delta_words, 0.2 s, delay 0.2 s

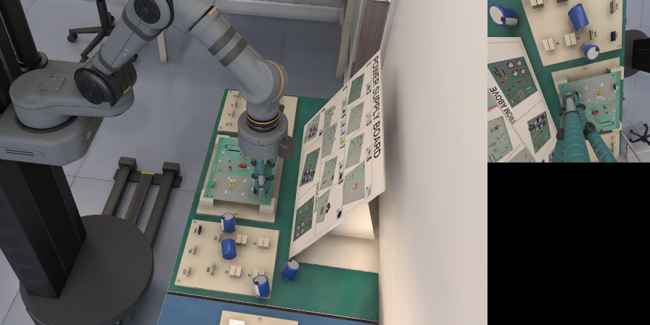R 43 909 773, 3 100 0, -93 2 -36, 7. Base. Camera 1775, 0 73 68, 100 0 0

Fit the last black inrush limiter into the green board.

R right 1 down 3 close 2 B500500500
